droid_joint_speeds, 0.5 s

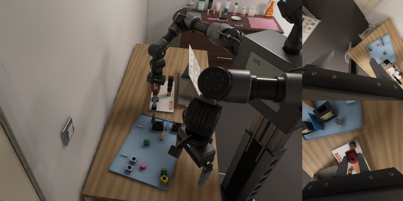R joints 39 86 -77 102 -53 -10 -122, 291 -586 953, 0 0 -100, 70 -71 0, 29. L joints 127 9 -127 71 -74 44 146, 609 177 1338, 0 0 -100, 0 -100 0, 110. Torso joints 934. Base. Camera 929 482 1952, -37 -65 -66, -89 46 5

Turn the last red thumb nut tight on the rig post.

[-0.04, -0.02, 0.06, -0.02, -0.03, 0.00, 1.23, 0.85, 0.00, 0.00, 0.00, 0.00, 0.00, 0.00, 0.00, 0.00, 0.000, 0.000, 0.000, 0.000]
